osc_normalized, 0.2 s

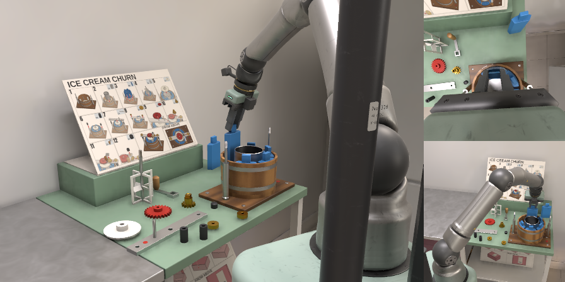R 692 -122 207, 32 13 -94, 37 -93 0, 25. Base. Camera -409 505 512, 86 -43 -27, -45 -89 -1

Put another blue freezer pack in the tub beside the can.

[0.001, 0.002, -0.209, 0.000, 0.000, 0.000, 0.79, 0.000, 0.000, 0.000]
